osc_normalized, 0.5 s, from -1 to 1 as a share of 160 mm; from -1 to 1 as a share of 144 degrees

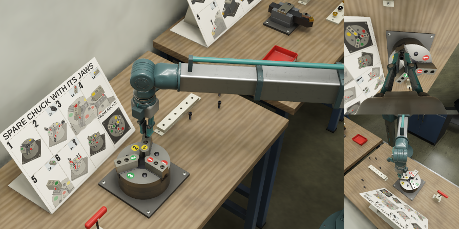R 536 -701 159, 0 0 -100, -11 99 0, 11. Base. Camera 1376 56 1390, -55 -43 -72, -61 79 -1

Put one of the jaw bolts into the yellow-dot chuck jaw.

[0.003, -0.004, -0.079, 0.000, 0.000, 0.000, 1.00, 0.000, 0.000, 0.000]
